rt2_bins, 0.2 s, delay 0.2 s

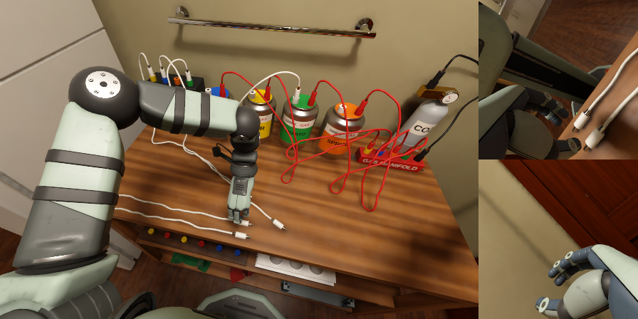R 496 -558 299, 98 -14 15, -16 -98 9, 26, tips 12 20 104, 20 59 105, 5 58 105, -8 34 55. L 361 70 85, 2 -13 -99, 100 -1 2, 26, tips 13 -20 104, 20 -59 105, 5 -59 105, -8 -34 55. Base. Head 13 50. Camera 130 17 583, 62 15 -77, 23 -97 0

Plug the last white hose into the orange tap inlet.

0 128 128 128 128 128 128 174 128 128 128 128 128 128 128 128 128 128 128 128 128 128 128 127 130 129 171 128 128 128 128 128 128 128 128 128 128 128 128 128 128 128 128 128
